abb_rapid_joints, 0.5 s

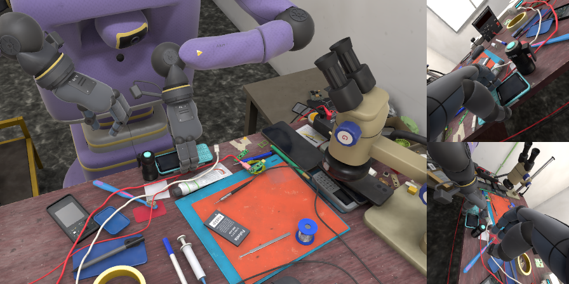R joints 100 42 -73 115 83 -68 16, 520 -92 913, -1 0 -100, 54 84 0, 22, tips 16 21 106, 26 59 107, 7 59 107. L joints 89 24 -91 119 33 -93 94, 518 49 774, 7 0 -100, -100 0 -7, 46, tips 17 -12 106, 26 -74 106, 7 -74 106. Torso joints 182. Camera 1108 -126 1413, -66 28 -70, 38 92 0
T_ROB_R: MoveAbsJ [100.3,41.6,-73.2,114.6,83.0,-68.4,16.4], vmax, fine, tool0;
T_ROB_R: g_MoveTo 21.7;
T_ROB_R: Set_thumb [16.4,21.4,106.0];
T_ROB_R: Set_index [26.3,58.7,106.7];
T_ROB_R: Set_middle [7.2,58.7,106.7];
T_ROB_L: MoveAbsJ [89.1,24.2,-91.2,119.2,32.7,-93.5,93.6], vmax, fine, tool0;
T_ROB_L: g_MoveTo 46.2;
T_ROB_L: Set_thumb [17.2,-12.3,106.0];
T_ROB_L: Set_index [26.3,-74.1,106.1];
T_ROB_L: Set_middle [7.2,-74.1,106.1];
Set_torso [181.5];

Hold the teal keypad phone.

T_ROB_R: g_MoveTo 21.6;
T_ROB_R: Set_thumb [16.5,21.1,106.0];
T_ROB_R: Set_index [26.3,58.9,106.8];
T_ROB_R: Set_middle [7.2,58.9,106.8];
T_ROB_L: MoveAbsJ [89.1,24.3,-91.1,119.4,32.9,-93.7,93.6], vmax, fine, tool0;
T_ROB_L: g_MoveTo 56.8;
T_ROB_L: Set_thumb [16.9,-4.2,105.3];
T_ROB_L: Set_index [26.3,-75.5,106.4];
T_ROB_L: Set_middle [7.2,-75.6,106.4];
